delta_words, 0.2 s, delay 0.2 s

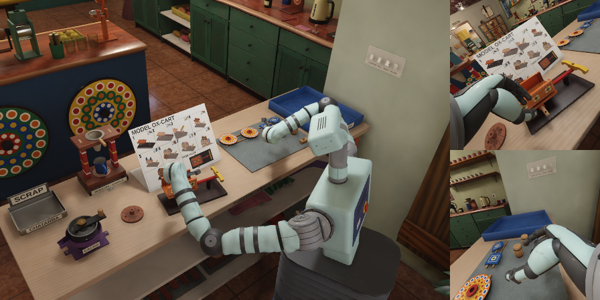R 295 1130 1713, -29 53 80, 92 -6 38, 41, tips 13 2 105, 13 76 105, 5 36 62. L -126 1096 1224, 27 95 17, 43 4 -90, 17, tips 13 -24 104, 18 -54 105, 3 -54 105. Base. Camera 2088, 2 60 80, 100 -4 0

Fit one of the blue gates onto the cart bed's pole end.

R left 1 down 2 tipaway 0 open 1t500500500i500501500m500500500 L right 4 up 1 near 5 tipaway 0 open 1t500500500i500500500m500500500 B500500500
